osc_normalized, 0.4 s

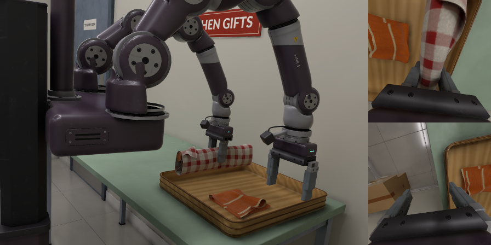R 441 -277 162, 0 0 -100, -10 99 0, 94. L 498 111 117, 0 1 -100, -10 99 1, 44. Base. Camera -169 -780 444, 49 85 -18, 87 -49 8

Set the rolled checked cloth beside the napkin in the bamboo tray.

[0.000, -0.002, -0.001, 0.000, 0.000, 0.000, -1.00, 0.144, -0.359, -0.009, 0.000, 0.000, 0.000, 0.28, 0.000, 0.000, 0.000]
